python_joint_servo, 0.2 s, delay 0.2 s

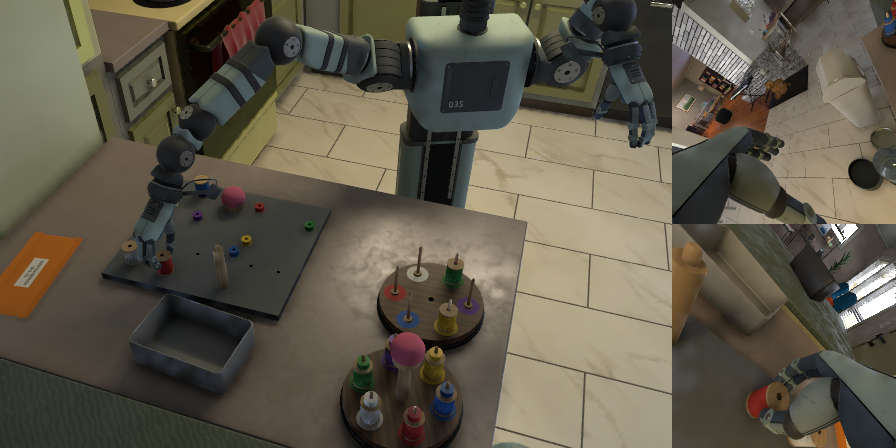R joints 141 45 -36 66 -8 -22 -15, 469 -683 53, -1 0 -100, 81 -59 0, 26, tips 13 20 105, 20 59 106, 5 58 105, -8 34 55. L joints 169 23 49 111 67 -28 2, 446 167 280, 0 0 -100, -96 -29 0, 81, tips 13 10 103, 18 -89 104, 3 -89 105, -11 -90 102. Torso joints 717. Base. Camera 1383 -436 910, -75 7 -66, 9 100 0
right.servo_j([2.454, 0.782, -0.622, 1.160, -0.144, -0.377, -0.257])
right.gripper.move(0.026)
right.move_thumb(0.013, 0.020, 0.105)
right.move_index(0.020, 0.059, 0.106)
right.move_middle(0.005, 0.058, 0.105)
right.move_ring(-0.008, 0.034, 0.055)
left.servo_j([2.956, 0.394, 0.850, 1.942, 1.165, -0.483, 0.027])
left.gripper.move(0.081)
left.move_thumb(0.013, 0.010, 0.103)
left.move_index(0.018, -0.089, 0.104)
left.move_middle(0.003, -0.089, 0.105)
left.move_ring(-0.011, -0.090, 0.102)
torso.move(0.717)
base.move(0.000, 0.000, 0.000)

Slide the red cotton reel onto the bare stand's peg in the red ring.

right.servo_j([2.511, 0.750, -0.651, 1.167, -0.141, -0.425, -0.258])
right.gripper.move(0.011)
right.move_thumb(0.014, 0.027, 0.103)
right.move_index(0.019, 0.055, 0.104)
right.move_middle(0.005, 0.055, 0.104)
right.move_ring(-0.008, 0.034, 0.051)
left.servo_j([2.957, 0.396, 0.850, 1.944, 1.166, -0.482, 0.027])
